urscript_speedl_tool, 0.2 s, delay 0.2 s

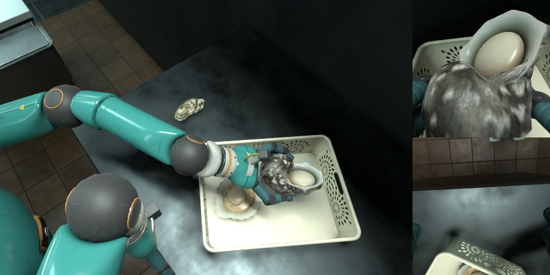R -108 520 73, 0 100 0, -62 0 79, 126, tips 0 -75 146, 12 74 147, -12 74 147. L 173 567 215, 88 48 1, -5 12 -99, 66, tips 0 47 145, 12 -38 147, -12 -33 146. Camera 1563, 0 88 48, 100 0 0

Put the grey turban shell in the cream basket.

speedl(in_tool([0.000, 0.000, 0.000, 0.00, 0.00, 0.00]), a=5) # right
rq_move(0) # right
set_thumb([0.000, 0.000, 0.000]) # right
set_index([0.000, 0.000, 0.000]) # right
set_middle([0.000, 0.000, 0.000]) # right
speedl(in_tool([-0.065, 0.009, 0.056, 0.01, -0.01, 0.01]), a=5) # left
rq_move(151) # left
set_thumb([0.000, 0.000, 0.000]) # left
set_index([0.000, 0.000, 0.000]) # left
set_middle([0.000, 0.000, 0.000]) # left
